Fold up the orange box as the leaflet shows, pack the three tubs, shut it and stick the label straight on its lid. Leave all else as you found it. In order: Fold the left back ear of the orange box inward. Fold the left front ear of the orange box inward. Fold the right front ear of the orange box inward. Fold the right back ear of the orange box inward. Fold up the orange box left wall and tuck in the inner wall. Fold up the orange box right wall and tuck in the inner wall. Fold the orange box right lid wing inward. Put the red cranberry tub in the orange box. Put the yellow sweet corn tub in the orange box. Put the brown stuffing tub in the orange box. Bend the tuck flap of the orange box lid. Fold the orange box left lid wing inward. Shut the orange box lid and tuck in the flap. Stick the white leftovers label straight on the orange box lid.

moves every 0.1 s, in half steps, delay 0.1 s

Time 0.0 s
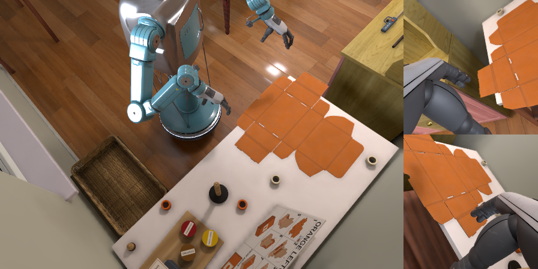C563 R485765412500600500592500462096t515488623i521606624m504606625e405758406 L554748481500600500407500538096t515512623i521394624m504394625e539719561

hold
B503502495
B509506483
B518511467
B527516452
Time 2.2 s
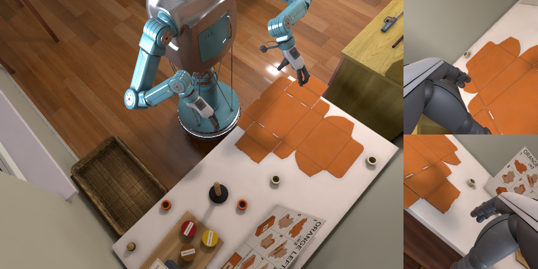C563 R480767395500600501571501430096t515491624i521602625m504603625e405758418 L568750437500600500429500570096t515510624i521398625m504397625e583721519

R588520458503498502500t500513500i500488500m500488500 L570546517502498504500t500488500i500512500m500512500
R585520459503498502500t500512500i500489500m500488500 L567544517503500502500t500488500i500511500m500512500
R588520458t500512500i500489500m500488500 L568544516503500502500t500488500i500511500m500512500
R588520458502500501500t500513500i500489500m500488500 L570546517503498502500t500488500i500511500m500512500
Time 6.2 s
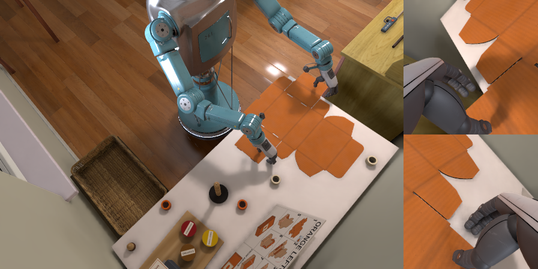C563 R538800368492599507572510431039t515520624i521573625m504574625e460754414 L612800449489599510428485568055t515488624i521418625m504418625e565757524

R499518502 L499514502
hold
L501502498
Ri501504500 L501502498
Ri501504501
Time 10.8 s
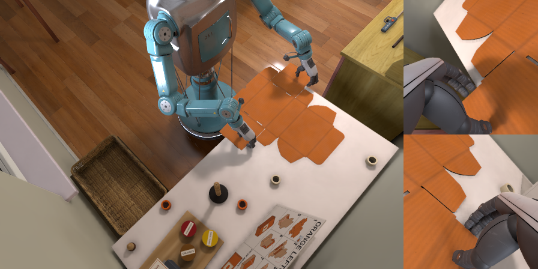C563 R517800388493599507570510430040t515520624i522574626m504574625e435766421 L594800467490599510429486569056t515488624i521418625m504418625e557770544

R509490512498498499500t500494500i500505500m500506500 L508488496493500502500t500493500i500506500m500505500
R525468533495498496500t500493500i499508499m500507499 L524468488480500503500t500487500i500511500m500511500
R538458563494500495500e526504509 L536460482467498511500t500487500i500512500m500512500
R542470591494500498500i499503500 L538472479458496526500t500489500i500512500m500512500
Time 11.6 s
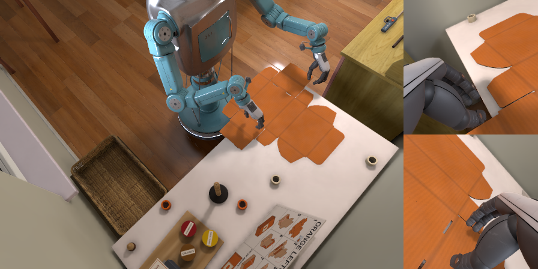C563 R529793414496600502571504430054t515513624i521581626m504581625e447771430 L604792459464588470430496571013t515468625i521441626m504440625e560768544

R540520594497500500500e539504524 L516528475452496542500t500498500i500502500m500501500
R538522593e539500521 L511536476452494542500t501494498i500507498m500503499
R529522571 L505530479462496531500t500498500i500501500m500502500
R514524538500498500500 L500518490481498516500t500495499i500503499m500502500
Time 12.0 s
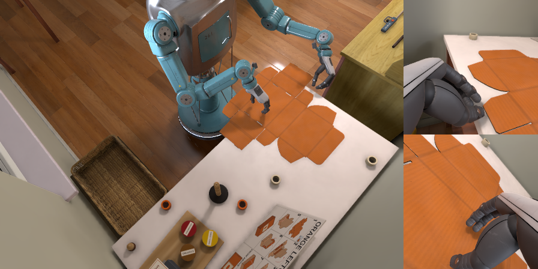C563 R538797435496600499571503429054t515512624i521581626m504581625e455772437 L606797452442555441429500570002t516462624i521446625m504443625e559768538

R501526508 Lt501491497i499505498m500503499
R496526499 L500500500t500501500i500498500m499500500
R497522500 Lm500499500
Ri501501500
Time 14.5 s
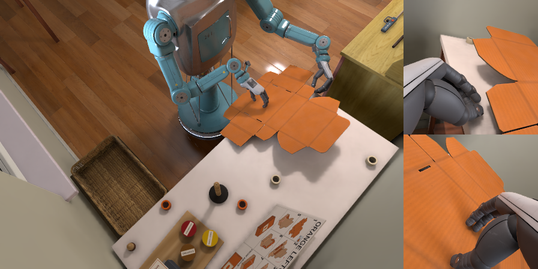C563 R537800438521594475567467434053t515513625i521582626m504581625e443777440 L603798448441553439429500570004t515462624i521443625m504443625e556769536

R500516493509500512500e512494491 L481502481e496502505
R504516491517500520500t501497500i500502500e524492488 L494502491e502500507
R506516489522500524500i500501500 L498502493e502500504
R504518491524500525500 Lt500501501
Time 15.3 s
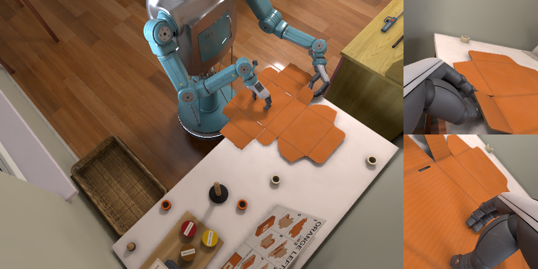C563 R539800437498600498571500430055t515512624i521581625m504581625e454773438 L598797444441553439428501569005t515463625i521443625m504443625e555770537

L452472464502494494500e483516517
Rt500501500 L447476464506492489500e477516511
L447486458509492482500i500501500e479510505
L449502455513492475500e492504501
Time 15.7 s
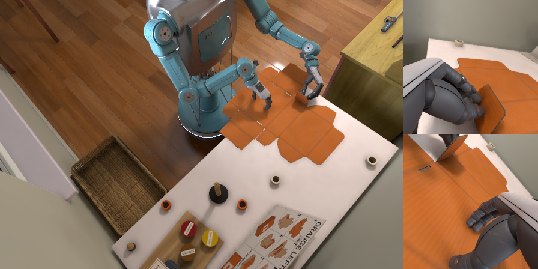C563 R539800437498600498571500430056t515511624i521582625m504581625e454773438 L588792436449560438425504566005t515463625i521444625m504443625e551773539

Rt500501500 L455522457513492475500e497500498
L461534461510492480500e498500493
Rt500502500 L478526476506496489500
Ri500501501 Lm500500501
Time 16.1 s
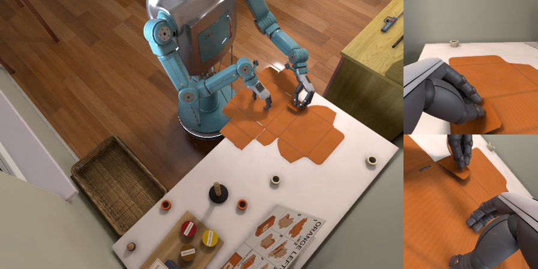C563 R538800437498600498571500430055t515512624i521582625m504581625e454773438 L580797429462571441423510562004t515463625i521444626m504444624e550773538

L501504498
hold
hold
Ri501500500 L523480519497498500500m500498501
L545456540494496501500
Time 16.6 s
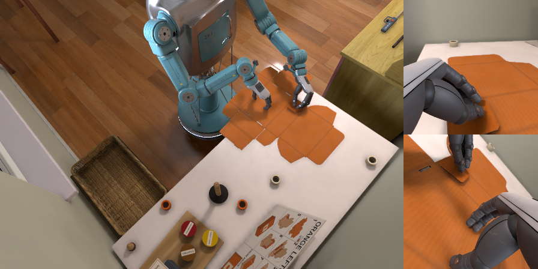C563 R539800437499600498571500430055t516512624i521582625m504581625e453773438 L583794431463570440422511561004t515463625i521444626m504444625e551773539

L553448559493496502500
L545458570494498505500
Rt499502500 L528482593494500505500m500501500
L510504612492500507500
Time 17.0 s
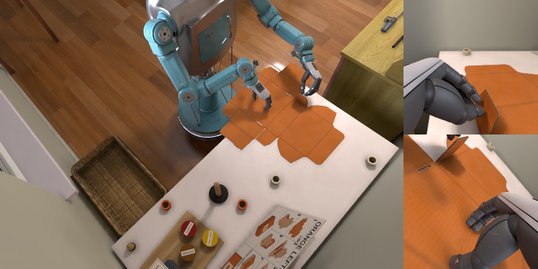C563 R539800437498600498571500430055t516512624i521582625m504581625e454773438 L590787445462567436421512560005t515463625i521444626m504443626e555771553

L485516618491500508500
L464520615491500508500
L444526610491500508500
Rt499503500 L432528606493500510500
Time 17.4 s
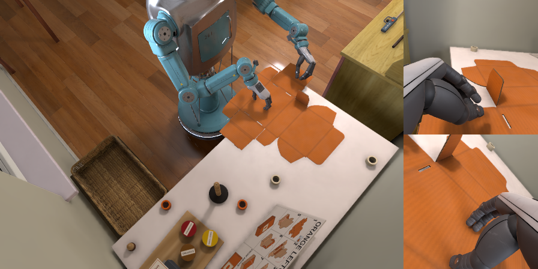C563 R539800437498600498571500430055t515512624i521582625m504581625e454773438 L583791470459561432420511559004t515463625i521444626m504444626e547770579

L424528606492502511500
Ri500499501 L425530601491502508500
L433542587492500507500e443460580
L444554568495500506500e436482547
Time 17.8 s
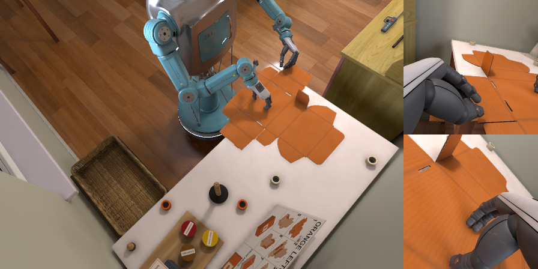C563 R539800437498600498571500430054t515513625i521581626m504581625e454773438 L567797490455554429420510558004t515463625i521444626m504444626e535762601

L460574540
L469584512
L459562475
Ri500499500 L448526449
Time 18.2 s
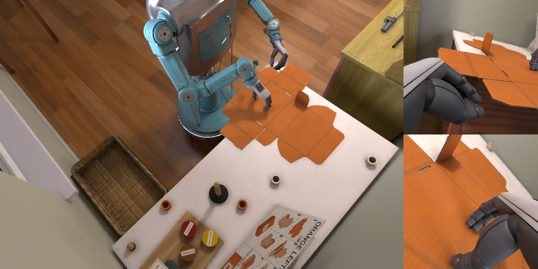C563 R539800437499600498571500430053t515513625i521581626m504581625e454773438 L558811494454552428419509558004t515463625i521444626m504444626e523766598

Rt500501500 L463480455
L488444476
Rt500500499 L493426485i500499500
L484426478
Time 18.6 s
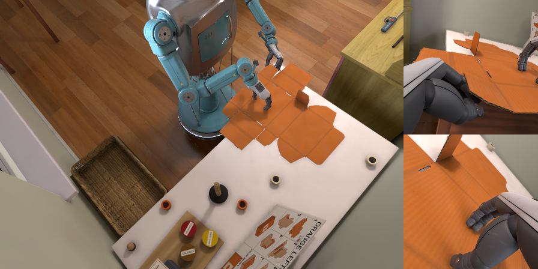C563 R539800437498600498571500430053t514513624i521581625m504581625e454773438 L553802487454553428420510559004t515463625i521444625m504444626e525765599

L471438469501500498500
Rt500499500 L461454459506500495500
Ri501500500 L452474450513502490500
L449494445519502484500
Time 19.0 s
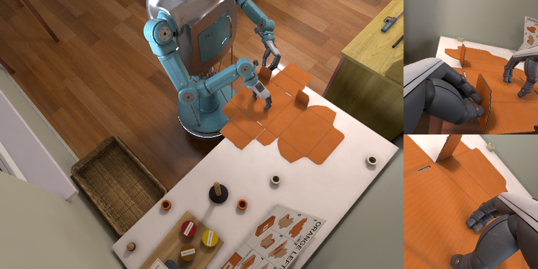C563 R539800437499600498571499430054t515513624i521581625m504581625e453773438 L544792478457560432420510560005t514463625i521443625m504444626e513772590

L452518447521504481500e456530435
Rt500499501 L459534455522504484500e483520453
Rt500499501 L476528472514502491500e498510476
L490514490505502496500m500499500e500504493
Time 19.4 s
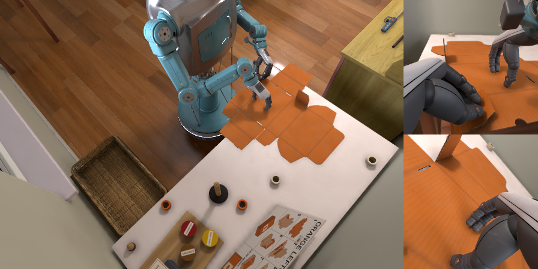C563 R539800436498600498571500430053t515513624i521581625m504581625e454773438 L537797470462571441422510562004t515463625i521443625m504444625e507776580

hold
hold
Rt500498500
Ri500499501 L504494501501500498500t500505500i500495500m499494500
L509480502504500498500t500510500i500490500m499488500
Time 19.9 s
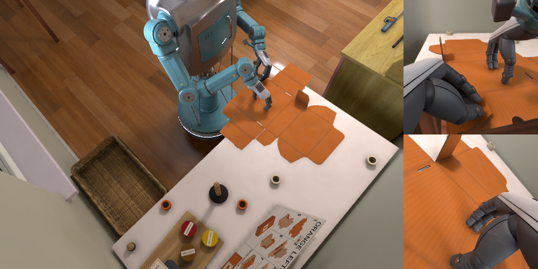C563 R539800436498600498571500430053t515513624i521581625m504581625e454773438 L537798471462571441423510563005t515463625i521443625m504443625e507776580

Rt500494500i500503501m500503500 L514466501507502498500t500515500i500485500m499484499
Ri500504501 L516462502507502498500t500517500i500483500m500480499
R496512499t500494500 L514462501507502498500t500518499i500485500m500482499
R497500498i500505500 L513464502507502498500m501491501
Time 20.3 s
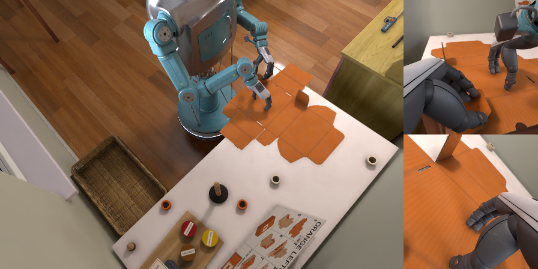C563 R538800437498600498571500430061t515508624i521582626m504584625e454773438 L540790472463575445424509564046t515482625i521423626m504420624e511778577

R499488494t500501500 L512470494508504496500t500506500e534508478
R502476494i499504500 L510482480514504491500t500501500m500501501e551510465
R492474484510500493500t500506500i500495500m500495501 L508490469518504489500e554512448
R469482462525502473500t500511500i500489500m500489501 L509494464520502487500m500501500e551510438
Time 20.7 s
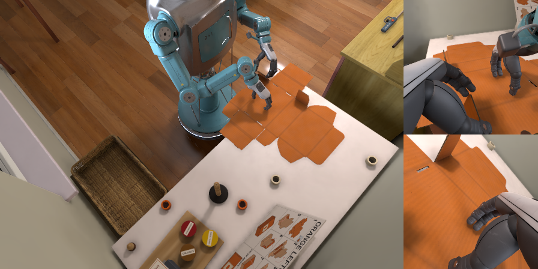C563 R538796436497600500572502430062t515508624i521586626m504584625e454772437 L542786469465580452425507566055t515488624i521419625m504418625e520780570

R452488444535504459500t500512500m500488500 L506496462521504485500e556506437
R446488438538504451500t500511500i500489500m500488500 L506498462521504485500e556502434
R448490439538502451500t500510500i500487500m500487500 L508502459525502483500e555496426
R450492440538502451500t500510500i500487500m500488500 L505508449528502479500e563488415
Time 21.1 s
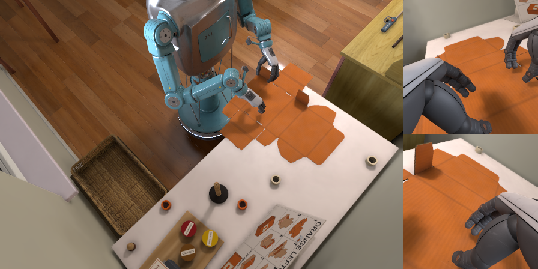C563 R530793426525594524570499429035t515521625i521573626m504570626e428774432 L544785462473590466427504569054t515488624i521419625m504419625e531781556

R450492440540502453500t500510500i500486500m500489500 L503514442532502474500e570476405
R451492442540504453500t500511500i500493500m500494500 L504518441536502472500e568468398
R439496455534506458500t500503499i500497499m500499499 L506530442536502472500e547464403
R416510483522508467500t501509497i500492497m500495498 L506552445533500475500e515472416
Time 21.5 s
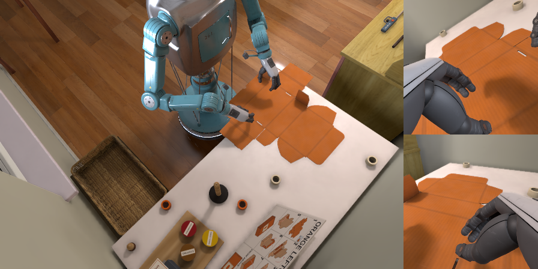C563 R519791413556567548568496426009t515534625i521558626m504558625e406768430 L546790450493599493429500570054t515488624i521419625m504419625e545775535

R397520508512508477500t500502500i500498500m500499500 L503558460526500482500e496484445
R389526525507508483500t500504499i500497499m500499500 L497544483
R397530531505508486500t501514495i499491496m500496498e404430519 L498528499
R415544531503508490500t500498501i500501501m500500501e438472554 L498524503
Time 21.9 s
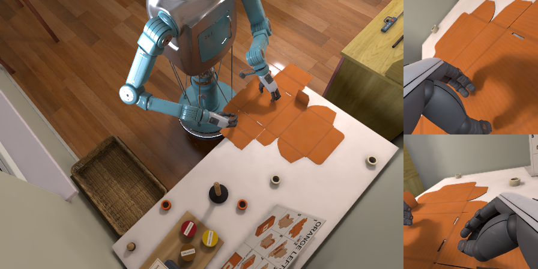C563 R499794416567556549563492423002t516538623i521554624m504556625e383755435 L547799445501600505428497570054t515488624i521419625m504419625e544773529

R435558527502506494500t500498501i500502501m500500501e476524597 L499522502
R464576525m500501501e512556606 L498522503
R496578529501500498500t500499501i500502500m500501500e532556578 Li501498500
R535556543i500502501e534538535 Li501497500
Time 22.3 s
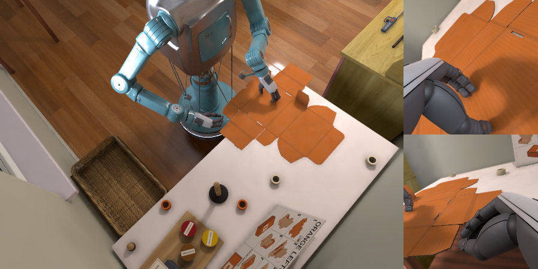C563 R488807421571553547560491420001t516538623i521554625m504555625e383762454 L547800445502600502428500570053t515488624i520421625m504419625e544773529

R552526551e523520502 Li501497501
R536508532m500501500e510508493
R513502510e502502494 Li501496502
Re500498497 Li502496501
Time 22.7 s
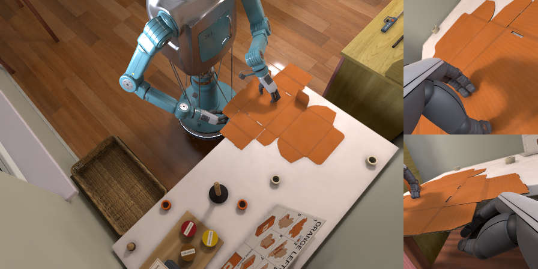C563 R495813429571552547560491420004t515538624i521556626m504556625e386765454 L547800445502600502428500570053t515488624i520421625m504419625e544773529

Li502495501
R501500498
R502480497e487484473
R505448496e474466448 Li502494500
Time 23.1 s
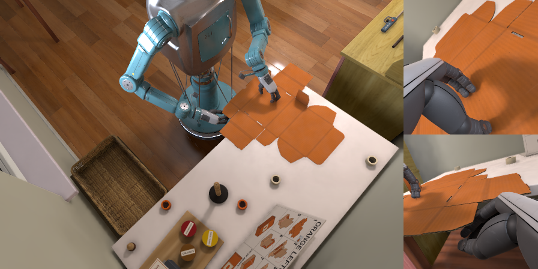C563 R495812429571552547560491420004t515538624i521556626m504556625e385764452 L547800445502600501428501570053t515488624i521421625m504419625e544773530

R512428504e478474469
R519424514e495502524 Li502493501
R529434524499500502500e519532569
R537448535495500504500e538546583
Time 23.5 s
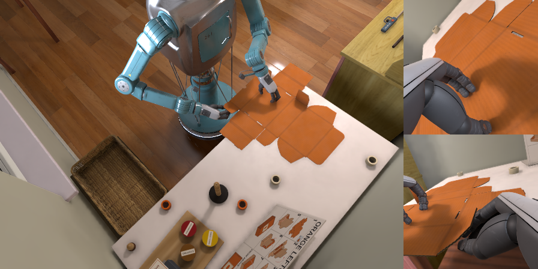C563 R499796432570553547560491421004t515538624i521556626m504556625e384764455 L547800445502600502428500570054t515488624i521420625m504419625e544773530

R548468543490500510500
R553490549485498517500 Li502493500
R554512548483496523500
R550532544483496523500 Li503492500
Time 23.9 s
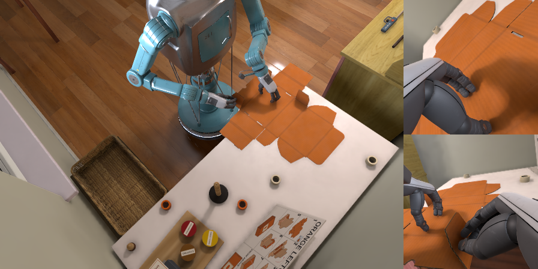C563 R509794442564565542562490422004t515538624i521556626m504556625e397774471 L547800445502600502428500570054t515488624i521420625m504419625e544774530

R534530528488498516500t501499500
R516516512494498508500t500499500 Li503492501
R504506501
Li502492501
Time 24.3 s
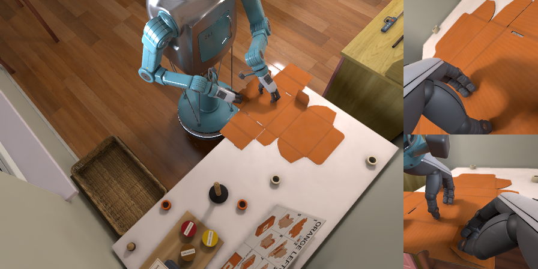C563 R513797446558571539564490424004t515537624i521556626m504556625e404776475 L547800445502600502428500569054t515488624i521420625m504419625e544773530

Lt500500501
R498500496m500501501
R480484480505500496500 Li502491501
R461462461509500492500 L499522502
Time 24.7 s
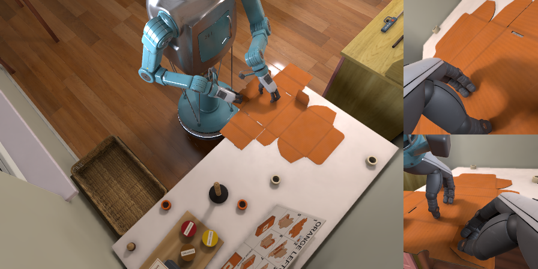C563 R512797446558571539564490424005t515537624i521556626m504557625e402776474 L547800445502600502428500570054t515487625i521419626m504419625e544773529

R448456452511500488500
R447466451514500488500
R444500454516498485500 Li502491500
R444532458520496483500e423434423 Lt500501499
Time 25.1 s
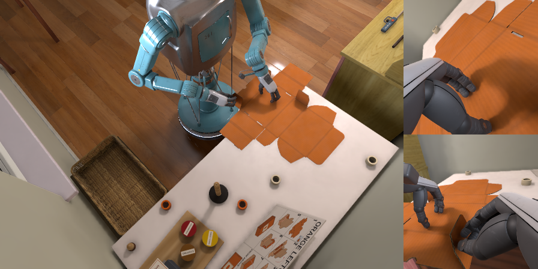C563 R502789436564562545563491423005t515537624i521556626m504557626e388768461 L547800445502600502428500570053t515487625i521419626m504419625e544773530

R463562473516498485500e453450436
R489580492512500491500e491482458
R505590506508502493500e519514491 Li502491500
R509590512506502495500
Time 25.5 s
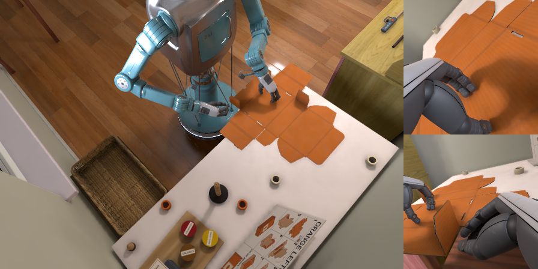C563 R495802433568551552564494423005t515537624i521556626m504557626e384763452 L547800445502600501428501570054t515488624i521419626m504419625e544773530

R524564525505500496500
R542534541 Lt500499500
R553520546
R550514547
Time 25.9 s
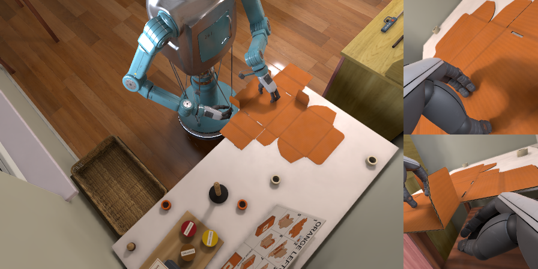C563 R501813439569548554563494423005t515537624i521556626m504557626e391769457 L547800445502600501428501570054t515488624i521419625m504419625e544773530

R529486534500500500500 Lt500500501
R507454520
R496436509497504500500
R498432503492508501500
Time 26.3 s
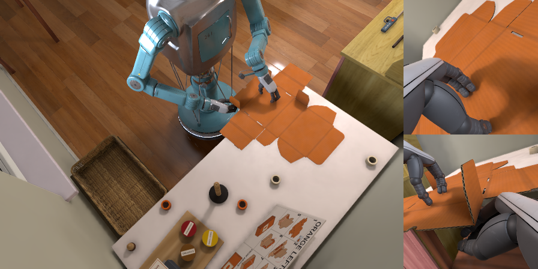C563 R506809446570548553563494423005t515537624i521557626m504557626e391770463 L547800445502600502428500570055t515488625i521419625m504419625e544773530

R506428495486510502500 Lt501499500
R515430486481512506500i501500500
R523436475478512509500e547520557
R530446470477510511500e549522521
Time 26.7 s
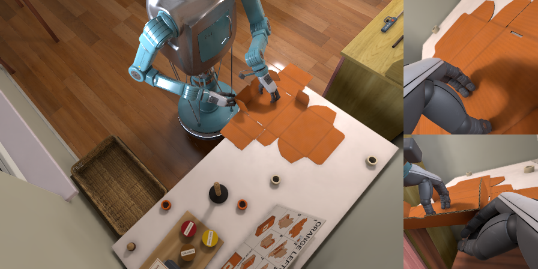C563 R507795444572555542557488419004t515537624i521555625m504557626e397772479 L547800445502600502428500570054t516487625i521417625m504419625e544773529

R523466475483506510500i501502500e533516499 Li501495500
Ri500501500e516508495 Lt498503500i501497500
R505496496m500502500 Li501498500
Lt498504500i501499500
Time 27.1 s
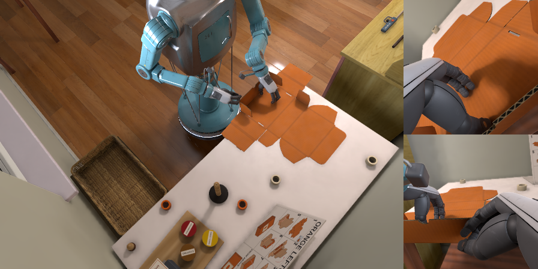C563 R511790440570562534554484418004t515537624i521556625m504555625e401774479 L547800445502600502428500570054t516485624i522414625m504419625e544773529

Rm500503500
R494500495503492502500m500504501 Lt497504500i500500501
R472504491508482509500 Lt497505500i500501501
R453508480512476514500m500504502 Li500502501
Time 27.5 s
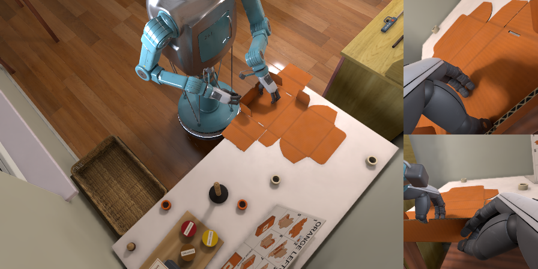C563 R506790440565564542561489421005t515537624i521556625m504556625e398774473 L547800444502600502428500570056t515488624i521415626m504419625e544773529

R443510466513478512500 Lt499502500i500499500
R445510447510484510500m500500501 Lt500495500i500503500m500502500
R454506431505490506500m500498499e460460416 Lt501489499i500506500m500503500
R480502416502492504500m500498499e492474420 Lt501486498i500509499m500504499
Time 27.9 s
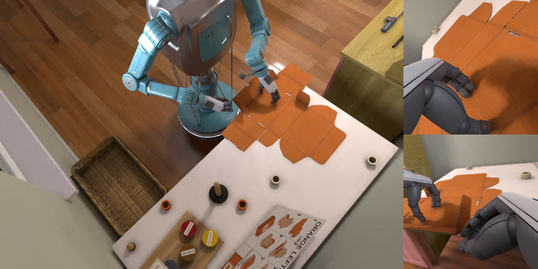C563 R496792430557564551569497427005t515537624i521556625m504558626e387766454 L547800444502600502428500570054t515487624i521415625m504420625e544773529

R523494402501494506500 Lt501488499i500509500
R556490394498496506500 Lt501497500i500508500m500501500
R568492394498498506500 Lt500503500m500499500
R574496396 Lt500505501i500506500m500498501
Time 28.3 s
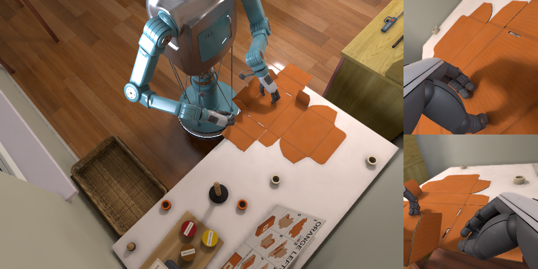C563 R505790409553566553571500430005t515537624i521556625m504557625e399766435 L547800444502600501428501570043t515477623i521416625m504422625e544773529

R581502398 Lt500506501i500505500
R584506400500500500500 Lt500507501i500504500m500498500
R584510400
R577520410505500494500 Lt500507501m500498500
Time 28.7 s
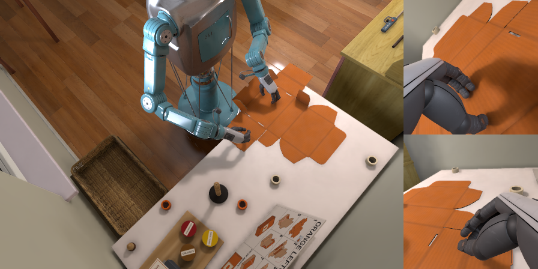C563 R524792386552566554572501430005t515537624i521556625m504557625e421766421 L547800444502600502428500570046t515479624i521417625m504420625e544773529

R561534428513502485500 Lt500507501
R543544445520502480500 Lt500507501i500503501
R525534469515502483500
Li500503500
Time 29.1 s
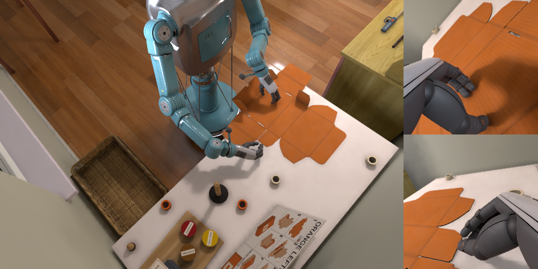C563 R532797377559553561572500430005t515537624i521556625m504557625e440763418 L547800444502600502428500570048t515481624i521417625m504419625e544773529

R501506498 Lt500505500
hold
hold
hold
L496520509498500493500
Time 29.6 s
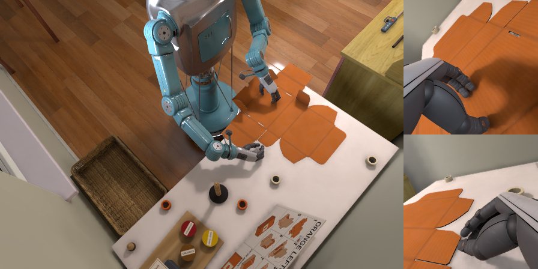C563 R532798377559553560571500430005t515537624i521556625m504557625e440763418 L547800444502600502428500570050t515482624i521416625m504420625e544773529

L493520512487500483500
L493520512483500480500
L493520512481500479500
L494520511481500479500t500505501
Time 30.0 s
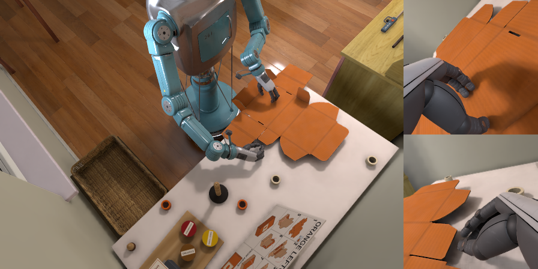C563 R532798377559553560571500430005t515537624i521556625m504557625e440764418 L547800445518598487430522568049t515482623i521416625m504419625e542775536

R504502501 L494520511483500480500
R517500507500498500500 L497520508490500487500
R533500517
R539502521500496500500
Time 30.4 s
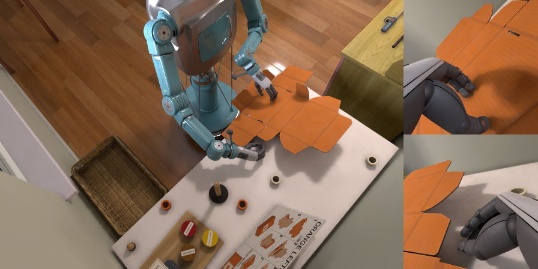C563 R537798379559553561572500431005t515537624i521556625m504557625e442763418 L546800445525594479432533566049t515482624i521416625m504419625e541777540

R537504520 L500520503503500502500
R525502513500498500500 L504520501513500510500
R512500507 L506520499521500518500
R506500502 L506520499526500522500e509492472
